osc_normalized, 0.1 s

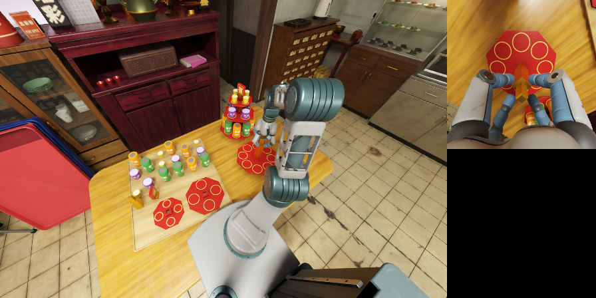R 376 -340 924, 2 -1 -100, 99 12 2, 44, tips 0 -32 158, 31 0 157, 0 31 158, -31 0 157. Base. Camera 6 124 1545, 54 -32 -78, -51 -86 0

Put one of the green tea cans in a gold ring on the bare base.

[0.004, 0.009, 0.125, -0.001, -0.001, 0.007, 0.42, 0.000, -0.019, 0.000, 0.018, 0.000, 0.003, 0.000, 0.014, 0.000, -0.018, 0.000, 0.000, 0.000, 0.000, 0.000]
